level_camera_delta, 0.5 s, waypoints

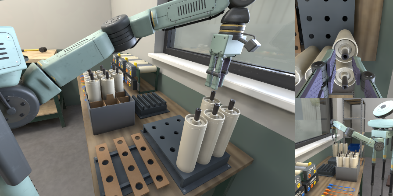R 242 149 447, -1 100 0, 90 1 45, 28. Base. Camera 403, 2 44 90, 100 -5 0

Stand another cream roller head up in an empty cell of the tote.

R501547501500500499500 B500500500
